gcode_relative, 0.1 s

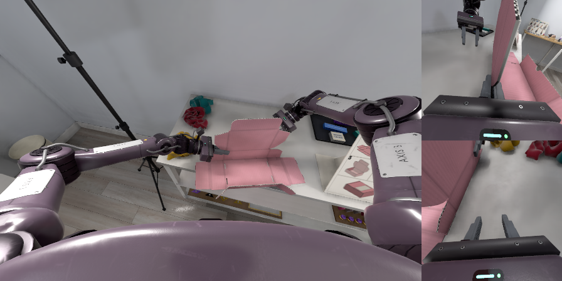R 574 -289 43, -22 69 -69, 95 31 0, 44. L 458 -71 62, 2 -95 -31, -99 -7 15, 3. Base. Head 0 54. Camera 129 -1 611, 58 0 -82, 0 -100 0

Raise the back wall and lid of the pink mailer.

T2 G91 G1 X-4.0 Y2.9 Z0.1 A0.1 B-1.7 C3.5 S0.0
